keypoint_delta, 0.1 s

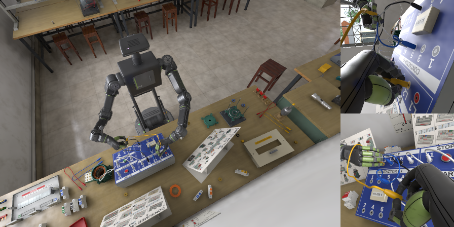R -349 1043 398, 77 50 38, 47 -5 -88, 0, tips 17 36 106, 19 56 107, 6 45 63, -10 43 56, -22 42 50. L -114 1072 311, -24 61 -75, 97 12 -21, 0, tips 11 -44 122, 23 -60 127, 4 -53 125, -13 -48 122, -28 -50 109. Base. Camera 2018, -4 86 51, 100 4 0

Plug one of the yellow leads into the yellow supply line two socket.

R500501499498499504503499496t501510495i502491495m500500500r500499500l501500500 L502510496502501501502502501t506486495i498519493m501506497r500500500l500500500 B500500500
